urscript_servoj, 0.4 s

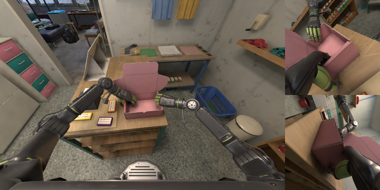R joints 21 40 -32 101 88 -39 -87, 507 -114 30, 62 30 -73, -4 94 35, 6, tips 15 38 123, 21 57 124, 5 62 124, -12 67 122, -26 74 109. L joints 48 31 -50 85 80 -76 -56, 494 104 18, 7 2 -100, 2 100 2, 67, tips 15 -6 124, 21 -88 125, 4 -88 125, -13 -89 121, -28 -91 109. Torso joints 446. Base. Head 0 48. Camera 100 -1 563, 67 0 -74, 0 -100 0
servoj([0.3627, 0.6944, -0.5644, 1.7549, 1.5339, -0.6844, -1.5196]) # right
rq_move(238) # right
set_thumb([0.015, 0.038, 0.123]) # right
set_index([0.021, 0.057, 0.124]) # right
set_middle([0.005, 0.062, 0.124]) # right
set_ring([-0.012, 0.067, 0.122]) # right
set_little([-0.026, 0.074, 0.109]) # right
servoj([0.8453, 0.5442, -0.8681, 1.4810, 1.4023, -1.3182, -0.9735]) # left
rq_move(77) # left
set_thumb([0.015, -0.006, 0.124]) # left
set_index([0.021, -0.088, 0.125]) # left
set_middle([0.004, -0.088, 0.125]) # left
set_ring([-0.013, -0.089, 0.121]) # left
set_little([-0.028, -0.091, 0.109]) # left
set_torso([0.446])
set_base([0.000, 0.000, 0.0000])
set_head([0.0000, 0.8385])

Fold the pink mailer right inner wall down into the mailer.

servoj([0.3628, 0.6951, -0.5627, 1.7548, 1.5355, -0.6855, -1.5199]) # right
rq_move(255) # right
set_thumb([0.016, 0.055, 0.116]) # right
set_index([0.020, 0.051, 0.122]) # right
set_middle([0.005, 0.058, 0.123]) # right
set_ring([-0.013, 0.061, 0.121]) # right
set_little([-0.026, 0.073, 0.109]) # right
servoj([0.8470, 0.5428, -0.8671, 1.4805, 1.4028, -1.3214, -0.9720]) # left
rq_move(76) # left
set_index([0.020, -0.088, 0.125]) # left
set_little([-0.028, -0.090, 0.109]) # left
set_base([0.000, 0.000, -0.0001])
